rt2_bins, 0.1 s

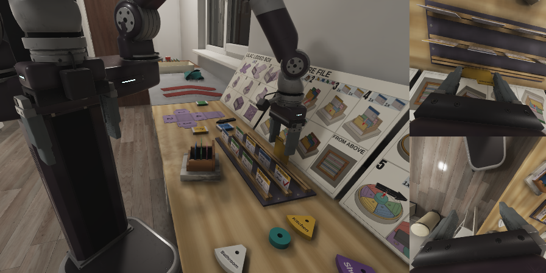R 322 -136 979, 0 0 -100, 0 100 0, 94. L 494 317 839, 0 0 -100, -81 59 0, 70. Base. Camera 665 -261 1140, -55 71 -44, 79 62 0

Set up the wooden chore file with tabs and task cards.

0 128 128 128 128 128 128 0 126 126 141 128 128 124 81 128 128 128
